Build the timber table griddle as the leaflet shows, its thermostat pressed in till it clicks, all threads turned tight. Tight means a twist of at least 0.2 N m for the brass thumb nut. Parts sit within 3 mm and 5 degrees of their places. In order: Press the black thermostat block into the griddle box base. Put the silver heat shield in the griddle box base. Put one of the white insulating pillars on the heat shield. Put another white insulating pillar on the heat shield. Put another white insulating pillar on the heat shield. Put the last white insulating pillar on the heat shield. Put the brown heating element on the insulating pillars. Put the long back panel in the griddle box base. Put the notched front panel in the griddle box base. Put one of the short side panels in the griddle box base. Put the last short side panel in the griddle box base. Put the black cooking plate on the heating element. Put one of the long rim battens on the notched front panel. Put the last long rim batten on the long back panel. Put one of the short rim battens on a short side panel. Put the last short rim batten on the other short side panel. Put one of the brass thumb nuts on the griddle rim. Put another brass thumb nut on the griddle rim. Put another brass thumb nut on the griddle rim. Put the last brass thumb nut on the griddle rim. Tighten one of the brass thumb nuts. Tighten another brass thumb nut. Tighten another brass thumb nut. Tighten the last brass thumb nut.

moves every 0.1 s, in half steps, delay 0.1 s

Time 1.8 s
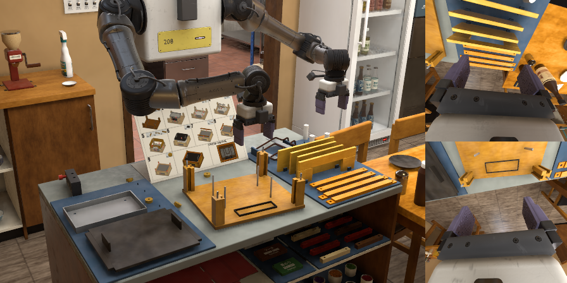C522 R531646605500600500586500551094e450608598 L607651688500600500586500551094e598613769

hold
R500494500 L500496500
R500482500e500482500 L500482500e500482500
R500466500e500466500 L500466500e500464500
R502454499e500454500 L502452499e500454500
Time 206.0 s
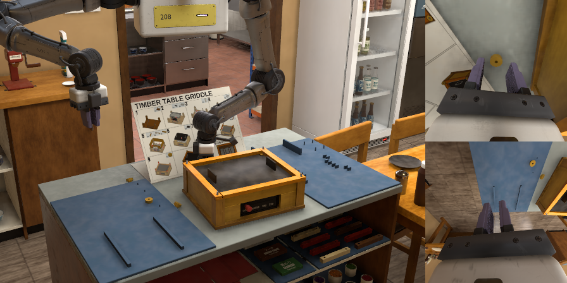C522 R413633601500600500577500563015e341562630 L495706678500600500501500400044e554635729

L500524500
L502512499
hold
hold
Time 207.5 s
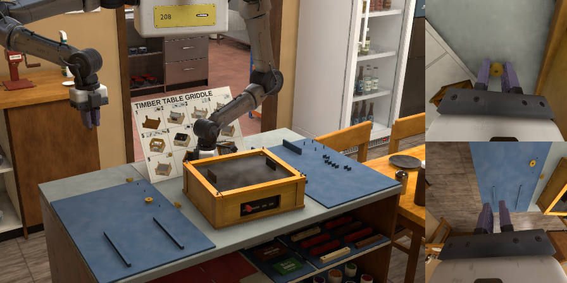C522 R413633601500600500577500563015e341562630 L496712678500600500501500400025e552635728

L500476500
L503462501500498500500
L504450501e509496516
L515428500500494500500
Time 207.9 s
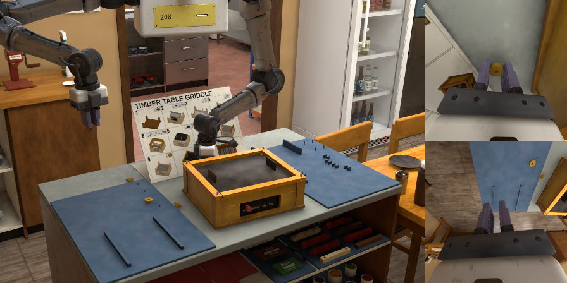C522 R413633601500600500577500563015e341562630 L496706678500600500502500400025e554635729

L531412498500490500500
L554416499502484499500
L573430498502480499500
L587442497500474500500
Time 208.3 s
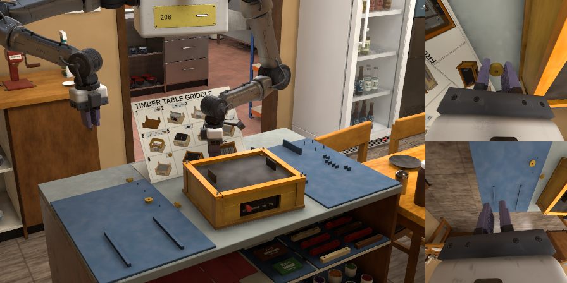C522 R413633601500600500577500563015e341563630 L504689677500600500510500401025e560632734

L599448495500470500500
L604450496500468500500
L604450496500470500500
L600454497502470499500
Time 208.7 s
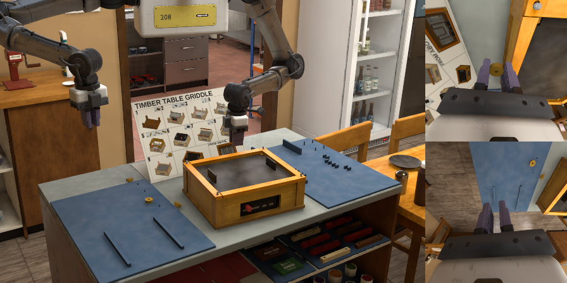C522 R413633601500600500577500563015e341563630 L525677677499600500531500405025e574624740

L596462497501472497500e554454523
L577482496499478498500e538464519
L554504499500484500500
L532524500500490500500
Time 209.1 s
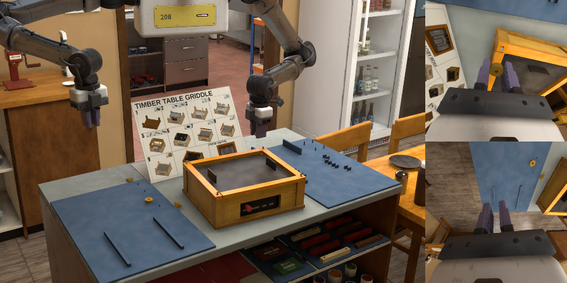C522 R413633601500600500577500563015e341562630 L543671676500600500548500412025e585615744

L516530499500494500500
L506520498
hold
L500500500
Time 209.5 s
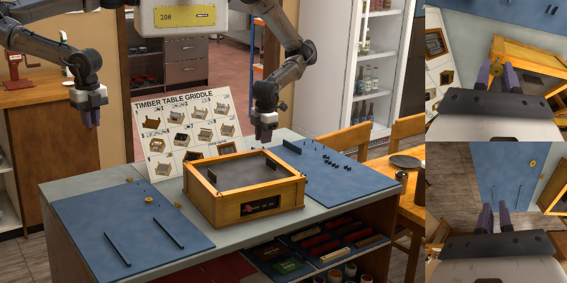C522 R413633601500600500577500563015e341563630 L546676676500600500552500414025e586614745

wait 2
L499506498499500498500
L499512498
L499516498
L499514498
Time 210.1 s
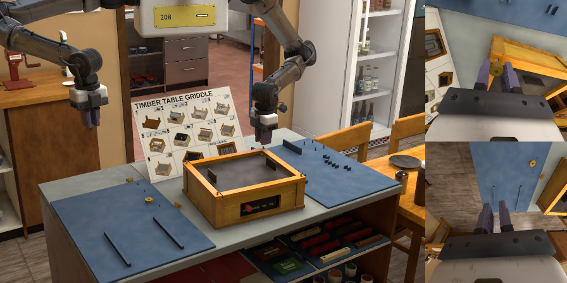C522 R413633601500600500577500563015e341563630 L546678676500600500552500414025e586614745

L500516500
L500516500
L500514500
L500512500
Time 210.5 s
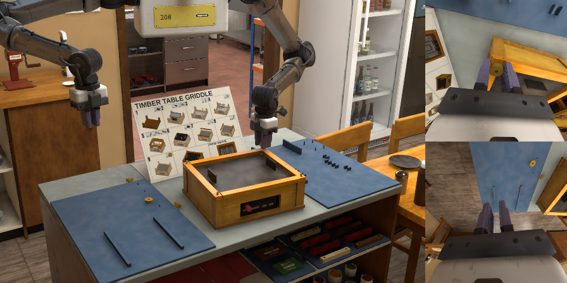C522 R413633601500600500577500563015e341563630 L546681676500600500552500414025e585615745

L500508500
hold
hold
L500504500500546500500
L500504500500592500500
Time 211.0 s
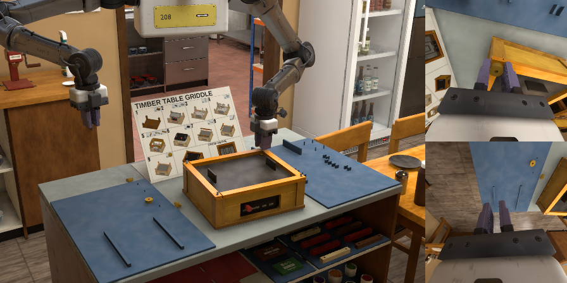C522 R413633601500600500577500563015e341563630 L546682676500600500552500414025e584615745

L500504500500612500500
L500504500499614498500
L499504498499616498500e537480459
L499504498500616500500
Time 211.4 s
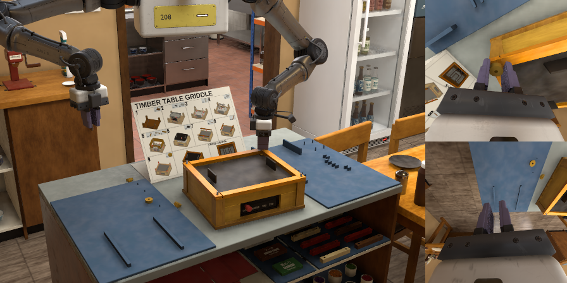C522 R414633601500600500577500563015e341563630 L546682676501600500471500404025e597609733

L499504498500614500500
L499504498500614500500
L499504498500614500500
L499504496500614500500
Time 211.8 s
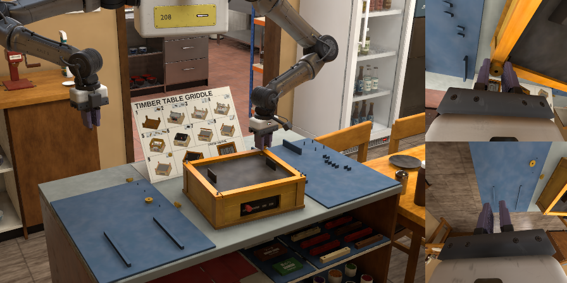C522 R414633601500600500577500563015e341563630 L546682676500600499415500448025e602605727

L497504497502616499500
L497504497500614500500
L497504497500614500500
L497504497500608500500e510490472
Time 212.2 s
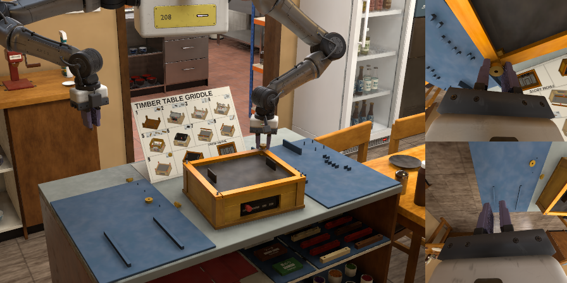C522 R414633601500600500577500563015e341563630 L546682676500600500404500528025e607602719

L497504497500570500500
hold
hold
hold
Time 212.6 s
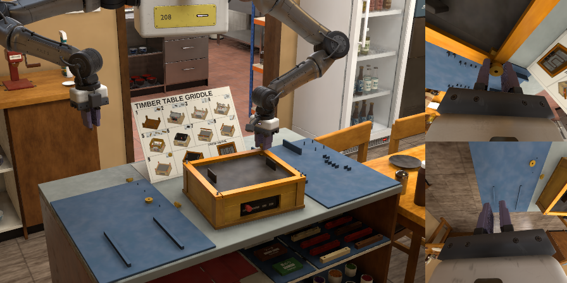C522 R414633601500600500577500563015e341563630 L546682676500600500430500571025e608600715

L497500499
hold
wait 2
L500500500
hold
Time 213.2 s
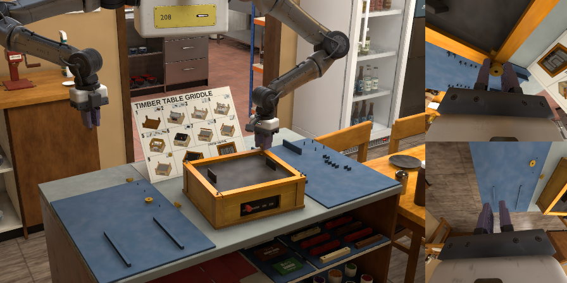C522 R413633601500600500577500563015e341563630 L546682676500600500430500571025e608600715

hold
hold
L500500500500500500511
hold
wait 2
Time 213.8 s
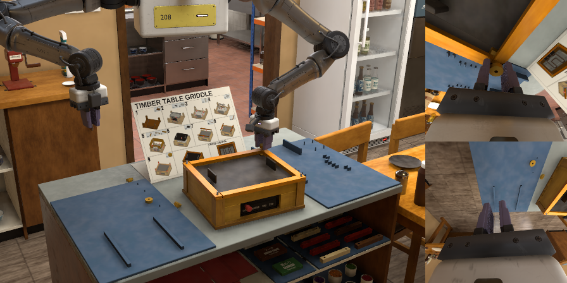C522 R413633601500600500577500563015e341563630 L546682676500600500430500571025e608600715

hold
hold
R503504501500500500529 L500498500
R508516506500504500500 L497488499
R519532513500510500500 L497476499
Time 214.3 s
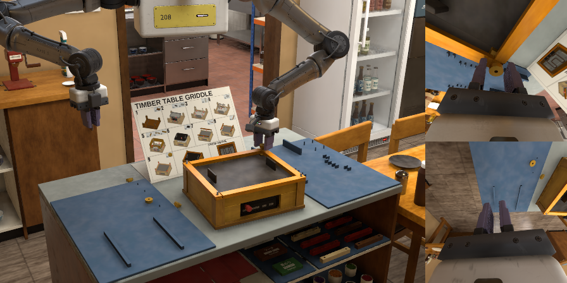C522 R414633601500600500577500563015e341563630 L546682676500600500430500571036e608600715

R533558523500518500500 L502468499
R543578530500524500500 L509464503
R549590535500528500500 L528456514500494500500
R552594538500528500500 L549448522500488500500
